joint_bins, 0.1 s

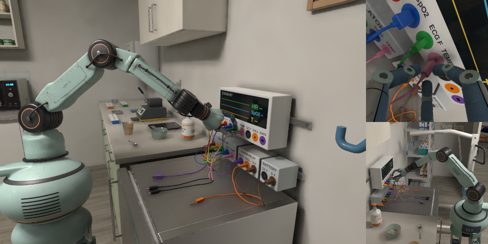R joints 119 48 81 94 28 -45, -310 -730 214, 0 -84 -54, -86 -27 43, 22, tips 0 -19 147, 16 9 146, -17 9 146. Torso joints 281. Base. Camera -1089 -197 483, 90 -36 -24, -37 -93 0

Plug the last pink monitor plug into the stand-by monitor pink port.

128 128 128 128 128 128 38 128 130 128 126 127 128 129 127 128 128 128 128 128
